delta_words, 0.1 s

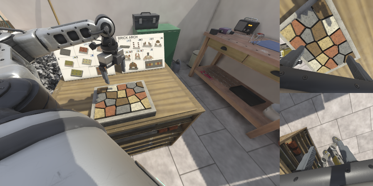R 490 288 -68, 0 100 -1, 13 -1 -99, 58. L -123 288 395, 0 100 -1, 54 1 84, 110. Base. Head 37 47. Camera 496, 0 73 68, 100 0 0

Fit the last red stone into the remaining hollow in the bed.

done
